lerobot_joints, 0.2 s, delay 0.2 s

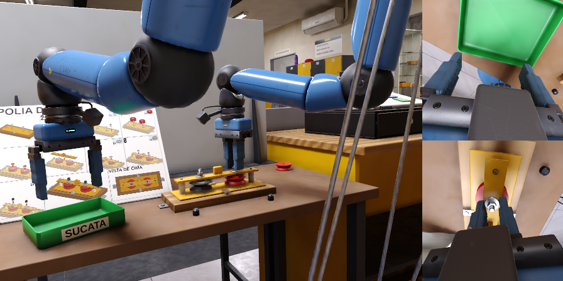R joints -7 3 100 0 -104 103, 450 -173 81, 0 0 -100, -99 12 0, 22. L joints 1 17 86 0 -103 -1, 537 222 102, 0 0 -100, 0 -100 0, 94. Torso joints 764. Base. Camera -65 460 245, 68 -72 -12, -73 -68 -5
{"right_j1.pos": -6.6, "right_j2.pos": 3.0, "right_j3.pos": 100.4, "right_j4.pos": -0.2, "right_j5.pos": -103.5, "right_j6.pos": 103.4, "right_grip.pos": 24, "left_j1.pos": 0.8, "left_j2.pos": 16.6, "left_j3.pos": 86.3, "left_j4.pos": 0.0, "left_j5.pos": -102.9, "left_j6.pos": -0.8, "left_grip.pos": 100, "t1.pos": 763.8, "forward.pos": 0.0, "left.pos": 0.0, "turn_left.pos": 0.0}

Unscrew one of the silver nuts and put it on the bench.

{"right_j1.pos": -6.5, "right_j2.pos": 3.1, "right_j3.pos": 100.3, "right_j4.pos": 0.0, "right_j5.pos": -103.7, "right_j6.pos": 144.6, "right_grip.pos": 0, "left_j1.pos": 0.8, "left_j2.pos": 16.6, "left_j3.pos": 86.3, "left_j4.pos": 0.0, "left_j5.pos": -102.9, "left_j6.pos": -0.8, "left_grip.pos": 100, "t1.pos": 763.8, "forward.pos": 0.0, "left.pos": -0.1, "turn_left.pos": 0.0}
